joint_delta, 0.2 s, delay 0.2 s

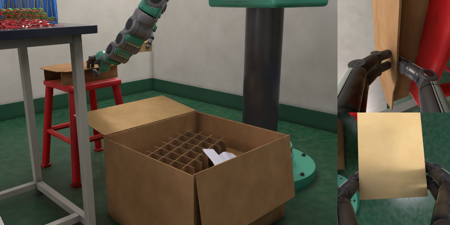R joints 43 20 30 30 19 0 -44, 431 -520 588, 47 16 -87, 33 -94 0, 92, tips 0 -57 146, 12 52 147, -12 52 147. L joints -7 36 -7 11 -64 -16 27, 751 -253 525, 35 -86 -37, -14 35 -93, 2, tips 0 8 146, 12 -11 147, -12 -11 147. Camera 1035 1577 815, -33 -91 -27, -94 34 -2

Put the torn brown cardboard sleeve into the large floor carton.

R500500500500500500500485t500513501i500488500m500488500 L502491497508513498491498t500474483i500525488m500525488
